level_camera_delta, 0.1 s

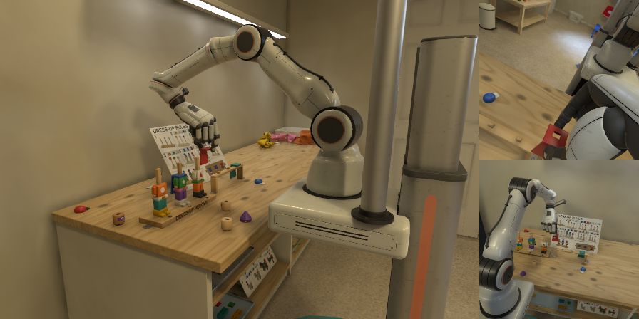R -131 217 1217, 12 97 22, 89 -1 -45, 17, tips 21 40 176, 21 93 178, 9 63 90, -15 60 80, -31 60 72. Base. Camera 415, 0 21 98, 100 0 0

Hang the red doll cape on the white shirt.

R481491454500502500485t501512497i501489497m500500500r500501500l501500500 B500500500
